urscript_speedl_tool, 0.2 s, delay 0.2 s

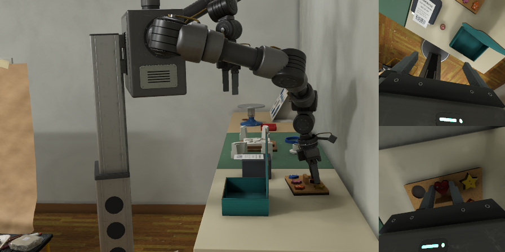R 432 502 1648, 20 98 -1, -4 0 -100, 34. L 139 178 1689, 0 100 0, 18 0 -98, 110. Base. Camera 534, -1 18 98, 100 4 0

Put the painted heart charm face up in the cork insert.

speedl(in_tool([0.000, 0.000, 0.000, 0.00, 0.00, 0.00]), a=5) # right
rq_move(254) # right
speedl(in_tool([0.000, 0.000, 0.000, 0.00, 0.00, 0.00]), a=5) # left
rq_move(0) # left
set_base([0.000, 0.000, 0.00])
